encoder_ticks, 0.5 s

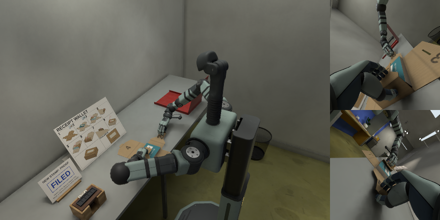R joints 101 51 34 87 -12 -53 -116, 459 -197 22, -1 41 -91, -6 91 41, 20, tips 12 23 104, 18 56 105, 3 56 105, -11 56 102. L joints 103 50 35 116 -17 -7 -106, 429 72 45, 15 -44 -89, -28 84 -46, 44, tips 13 -11 104, 18 -67 105, 3 -68 105, -10 -68 102. Torso joints 695. Base. Camera -199 867 1061, 43 -71 -56, -87 -50 -3
3199,2624,2432,3034,1916,1445,734,20,12,23,104,18,56,105,3,56,105,-11,56,102,3215,2616,2451,3373,1855,1967,848,44,13,-11,104,18,-67,105,3,-68,105,-10,-68,102,695,0,0,2048

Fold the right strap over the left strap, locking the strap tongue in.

3370,2608,2417,3192,2038,1569,781,20,13,23,104,18,56,105,3,56,105,-11,56,102,3221,2624,2447,3375,1858,1960,846,43,13,-11,104,18,-68,105,4,-67,105,-10,-68,102,693,0,0,2048
